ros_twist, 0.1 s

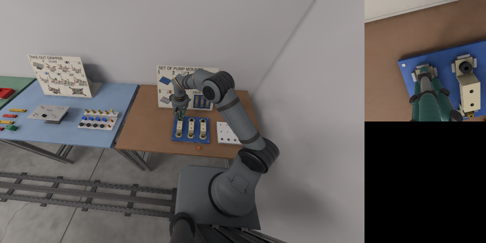R 505 230 893, 0 0 -100, 50 -87 0, 20. Base. Head 5 56. Camera 11 175 1586, 56 5 -83, 9 -100 0

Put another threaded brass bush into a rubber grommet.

twist: {linear: {x: -0.008, y: -0.021, z: 0.090}, angular: {x: 0.00, y: 0.00, z: 0.00}}
gripper: {position: 0.020}
cmd_vel: {linear: {x: 0.000, y: 0.000}, angular: {z: 0.00}}
head: {pan: 0.00, tilt: 0.00}
